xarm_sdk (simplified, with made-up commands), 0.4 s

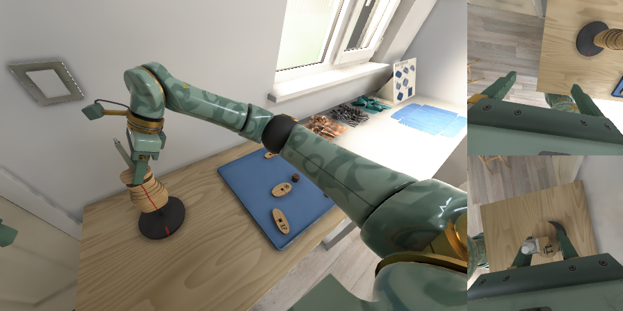R 536 51 232, -5 47 -88, 100 9 0, 47. L 414 256 298, 0 0 -100, 0 -100 0, 110. Base. Head -28 42. Camera 194 -39 519, 66 -35 -67, -47 -88 0
right.set_servo_cartesian([535.8, 50.6, 231.6, -179.9, -28.1, 95.3])
right.set_gripper_position(359)
left.set_servo_cartesian([413.7, 255.8, 298.0, 180.0, 0.0, 0.1])
left.set_gripper_position(850)
base.move(0.0, 0.0, 0.0)
head.move(-28.1, 41.9)

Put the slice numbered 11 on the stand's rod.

right.set_servo_cartesian([536.0, 50.4, 218.7, -179.9, -27.9, 95.4])
right.set_gripper_position(452)
left.set_servo_cartesian([413.9, 255.8, 297.9, 180.0, 0.0, 0.1])
